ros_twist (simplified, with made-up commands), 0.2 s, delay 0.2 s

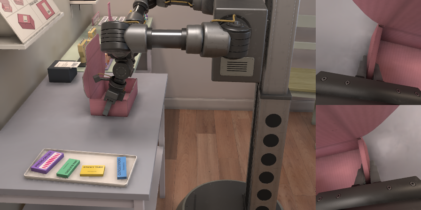R 558 -138 34, 41 -1 -91, -1 -100 1, 10. L 552 92 21, 39 1 -92, -1 -100 -1, 9. Base. Camera 148 1578 798, 11 -89 -44, -99 -12 -2

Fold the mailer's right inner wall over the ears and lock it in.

right_twist: {linear: {x: 0.002, y: 0.000, z: -0.030}, angular: {x: 0.00, y: 0.00, z: 0.00}}
right_gripper: {position: 0.009}
left_twist: {linear: {x: 0.000, y: 0.000, z: 0.000}, angular: {x: 0.00, y: 0.00, z: 0.00}}
left_gripper: {position: 0.008}
cmd_vel: {linear: {x: 0.000, y: 0.000}, angular: {z: 0.00}}
